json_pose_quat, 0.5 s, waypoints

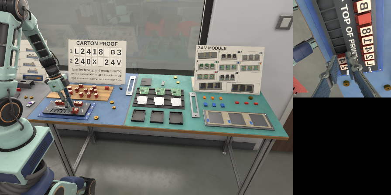R 370 -50 45, -13 -25 -96, 99 -1 -13, 20. Base. Camera -456 -591 746, 80 10 -59, 11 -99 -2
{"arm": {"position": [0.370, -0.050, 0.045], "rotation": [0.041, 0.698, 0.702, -0.136], "gripper": 0.020}, "base": [0.000, 0.000, 0.000]}

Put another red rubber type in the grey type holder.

{"arm": {"position": [0.368, -0.054, 0.040], "rotation": [0.012, 0.705, 0.708, -0.027], "gripper": 0.011}}
